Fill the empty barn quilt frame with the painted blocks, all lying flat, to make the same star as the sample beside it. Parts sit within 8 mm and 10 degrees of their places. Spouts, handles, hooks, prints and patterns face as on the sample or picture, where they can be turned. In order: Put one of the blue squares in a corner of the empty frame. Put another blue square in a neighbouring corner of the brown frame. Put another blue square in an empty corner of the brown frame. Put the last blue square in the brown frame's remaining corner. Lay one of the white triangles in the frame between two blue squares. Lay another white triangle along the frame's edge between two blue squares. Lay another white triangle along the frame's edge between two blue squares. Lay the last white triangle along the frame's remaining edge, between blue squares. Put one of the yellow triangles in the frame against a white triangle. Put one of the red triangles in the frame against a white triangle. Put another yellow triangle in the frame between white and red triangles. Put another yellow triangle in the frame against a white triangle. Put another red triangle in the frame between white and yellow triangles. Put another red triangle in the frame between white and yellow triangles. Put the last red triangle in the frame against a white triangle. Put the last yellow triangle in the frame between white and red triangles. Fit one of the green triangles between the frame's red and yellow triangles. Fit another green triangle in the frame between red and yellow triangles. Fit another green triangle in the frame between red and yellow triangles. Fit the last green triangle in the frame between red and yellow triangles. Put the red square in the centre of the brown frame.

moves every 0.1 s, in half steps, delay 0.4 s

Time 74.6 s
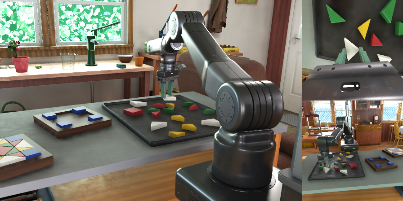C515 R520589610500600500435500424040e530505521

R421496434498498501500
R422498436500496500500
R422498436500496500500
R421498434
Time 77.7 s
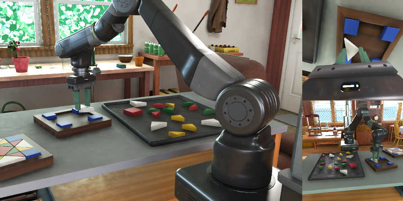C515 R435586542500600500444500417040e488484480

R502508499501498502500
R502514499
R504518500500502500500
R508516503500514500500
R512514508500528500500
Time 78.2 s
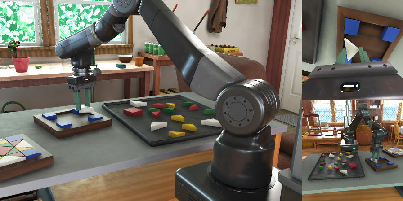C515 R435587542500600500445500417040e488485480

R515510509500532500500
R515508509500530500500
R511508506500522500500
R508508503
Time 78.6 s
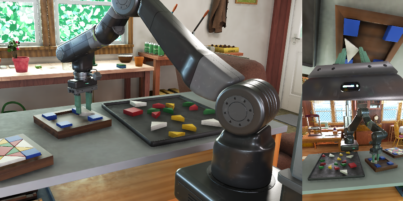C515 R436591543500600500439500421040e488486481

R507508501500504500500
hold
hold
hold
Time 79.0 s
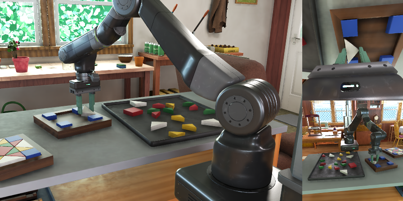C515 R437591544500600500425500433040e488486482

hold
R506498499
R506488499499498498500
R503476497495490493500
R498472495493482488500
R494482492489476485500
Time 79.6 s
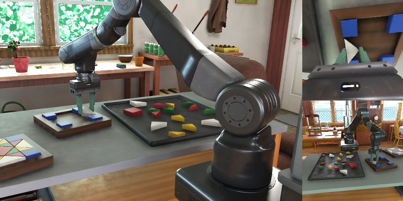C515 R437592544500600500425500434040e488486482

R493492490486474482500
R494496492485476485500
R496498491486480489500
R499498494492488492500
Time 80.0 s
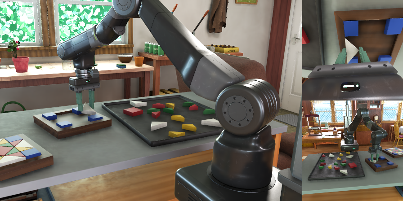C515 R437588544505600497429501429040e488487482

hold
hold
hold
hold
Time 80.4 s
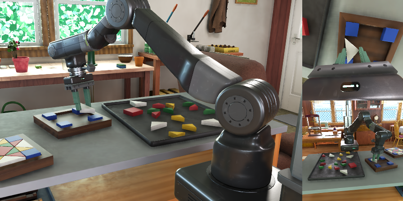C515 R436587542517598488443500418040e483495484

R502498499494500492500
R502498499488500483500
R502506499490500487500
R504508498
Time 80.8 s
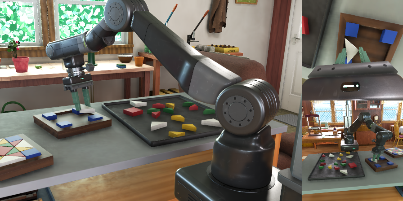C515 R436587542519597488445500417040e482496484

R504510498
R504514500500502500500
R508514503500514500500
R510510509500528500500
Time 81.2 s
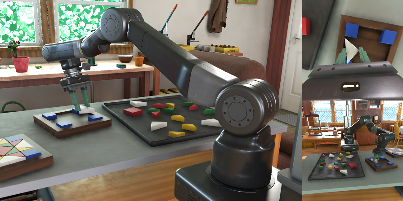C515 R435588542527595482445500417040e479504486

R514508511500532500500
R513506510500530500500
R511506506500520500500
R508506503501510502500
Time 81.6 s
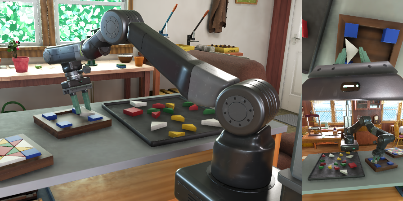C515 R436591542526595480439500421040e479506487

hold
hold
hold
hold
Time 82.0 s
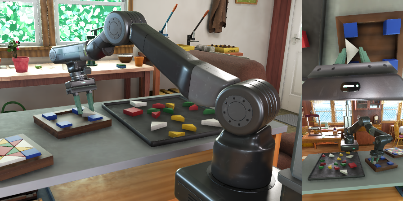C515 R438592544522594475425500434040e481507490

hold
R504500498500500500510
R504500498500500500505
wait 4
R502492499
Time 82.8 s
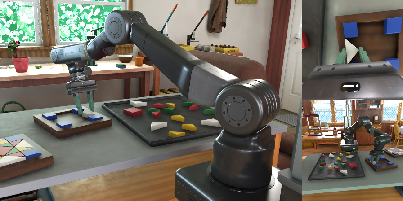C515 R438592544521595475424500435040e481506490

R502482499
R510472509501498502500
R523468523502492505500
R539472539503488507508
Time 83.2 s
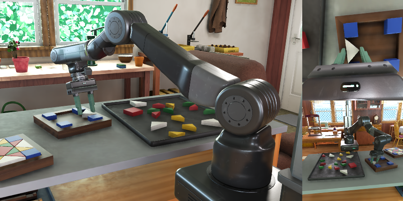C515 R438592544521595475424500434045e481506490

R555482555504484509500
R564490566505480511500
R569496572506480513500
R573500575507480512500
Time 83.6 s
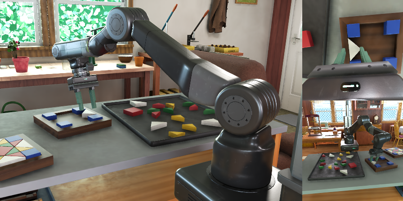C515 R440588546520595477426499432045e484503491

R573498577507480510500
R573498575507480510500
R571500576507480510500
R571498576509480509500
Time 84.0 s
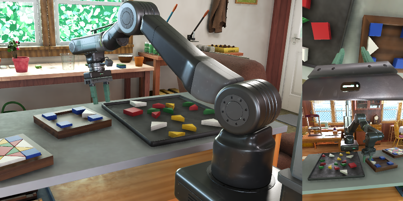C515 R453585560515597482437496423053e492499497

R571500576509480509500
R565506568509480509500
R554512557509480509500
R537514540508480508500
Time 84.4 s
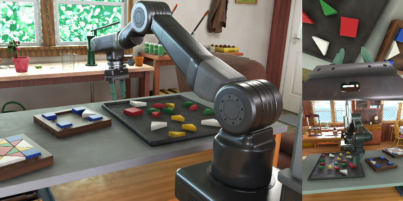C515 R469586578509599489450495414053e501499504

R523516523507484506500
R511514510506488504500
R503508503505494502500
hold
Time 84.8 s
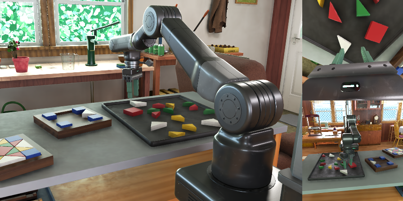C515 R482587593503600496464497407053e510502511

hold
hold
hold
hold
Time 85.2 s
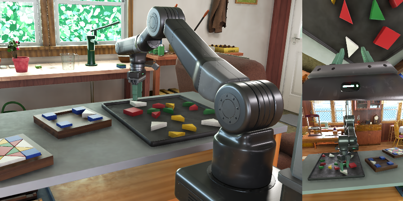C515 R486590597500600500473500404053e512502513

hold
R498498496
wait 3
R501512497
R501524497
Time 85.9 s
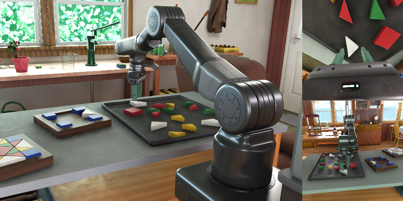C515 R485590597500600500473500404053e512502513

R501526497
R502518499
R501510497
hold
hold
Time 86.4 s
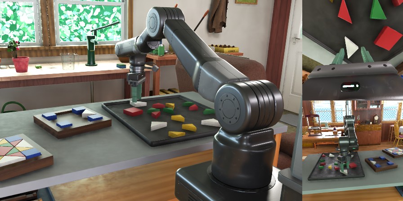C515 R485593597500600500473500404053e511503513

R500496500500500500483
hold
hold
hold
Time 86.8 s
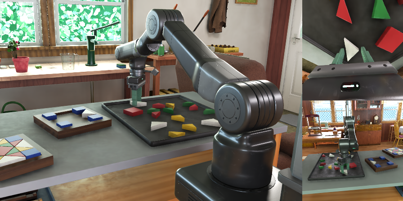C515 R485596596500600500473500404053e511504513

hold
R501498497
hold
hold
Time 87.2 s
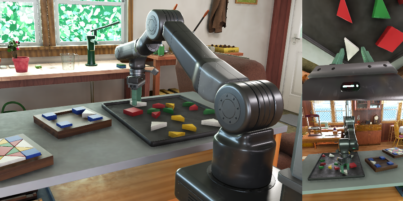C515 R485596597500600500473500404053e511504514

R501498497500500500495
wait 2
R501488497
R499474498
R496458495501492502500
R488450488500482500500
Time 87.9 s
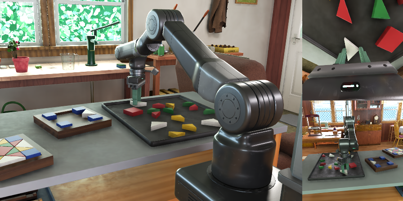C515 R485596597500600500473500404040e511504513

R467450471500472500500
R445460454500466500500
R429476444500466500500
R424490437500466500500
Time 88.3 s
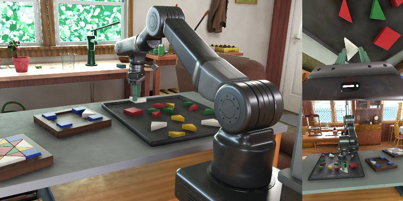C515 R484589596500600500477500403040e511502512

R424496437500466500500
R424498437498464501500
R422498438498464501500
R422498436500466500500
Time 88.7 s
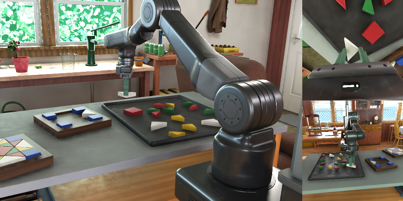C515 R472583586500600500502500400040e507495506

R423498435500466500500
R424498437501466502500
R424498437501466502500
R424498437500464500500
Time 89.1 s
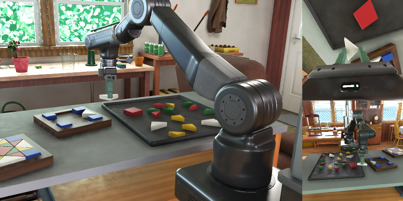C515 R454582572500600500529499404040e499492498

R424500437500464500500
R428502440498466501500
R435504448498466501500
R448508457501466502500
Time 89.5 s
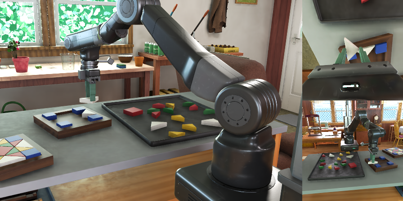C515 R437582558500600500553500415040e490491489

R467514471501470502500
R484514483500476500500
R495510493500486500500
R499504498500494500500
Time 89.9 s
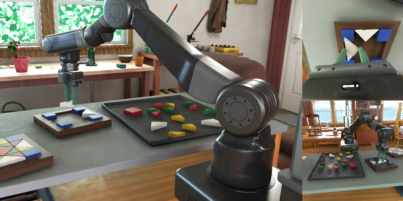C515 R421583546500600500574499432040e482495483

hold
hold
hold
hold
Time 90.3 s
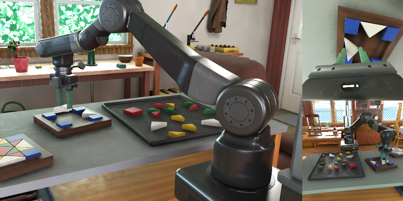C515 R417586543500600500583500444040e479497480

hold
R504496500
hold
R504498500
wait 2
R504502498
R504508498
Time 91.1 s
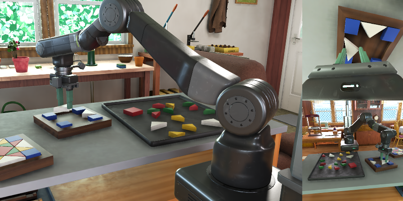C515 R418586543500600500583500445040e479497481

R504514498
R503518501501502502500
R498516505501514502500
R492512508500526500500
R491508510500532500500
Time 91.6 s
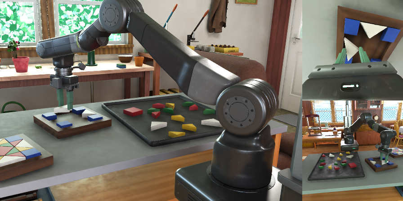C515 R418587543500600500583500445040e479497481

R493508510500530500500
R496508506500520500500
R497508503500510500500
hold
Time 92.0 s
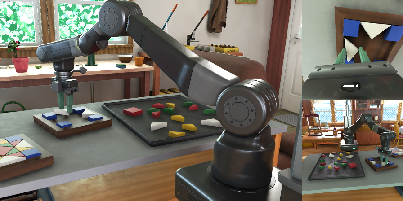C515 R417591544500600500577500436040e478500482

hold
R503502501499500503500
hold
R503502501500500500500
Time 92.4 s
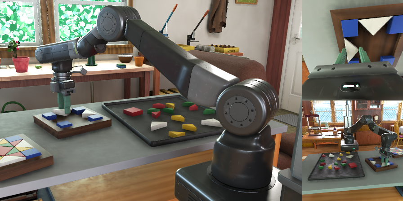C515 R416592546501600500566500425040e477504483

hold
hold
R503502501508500492500
R503500501513500485500
